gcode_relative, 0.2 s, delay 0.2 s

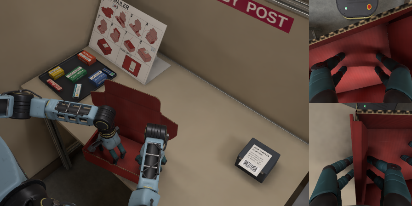R 503 -135 824, -2 10 -99, -27 96 10, 22, tips 18 -18 130, 19 20 129, -19 20 129, -19 -18 129. L 444 19 817, 0 -1 -100, 6 100 -1, 68, tips 18 42 130, 19 -42 131, -19 -41 131, -19 43 130. Base. Camera 44 -576 1919, 48 44 -76, 67 -74 0

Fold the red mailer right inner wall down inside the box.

T1 G91 G1 X1.4 Y-2.0 Z-0.1 A-1.0 B-0.3 C0.1 S6.3
T1 M100 (thumb) 0.0 2.3 -1.1
T1 M100 (index) 0.0 -2.0 -1.0
T1 M100 (middle) 0.0 -2.0 -1.0
T1 M100 (ring) 0.0 2.4 -0.9
T2 G91 G1 X0.0 Y0.4 Z0.0 A0.0 B0.0 C0.0 S67.8
